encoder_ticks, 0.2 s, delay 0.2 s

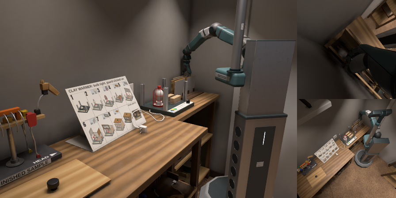R joints -20 59 65 54 151, 686 234 131, 42 46 -78, -50 -60 -62, 0, tips 18 48 121, 22 58 100, 4 61 106. Torso joints 778. Base. Camera -1205 867 471, 95 -16 -27, -17 -99 0
1818,2722,2790,2660,3765,0,18,48,121,22,58,100,4,61,106,778,0,0,2048

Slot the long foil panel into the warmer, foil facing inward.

1821,2723,2789,2656,3761,0,20,69,109,22,53,101,5,55,107,778,0,0,2048
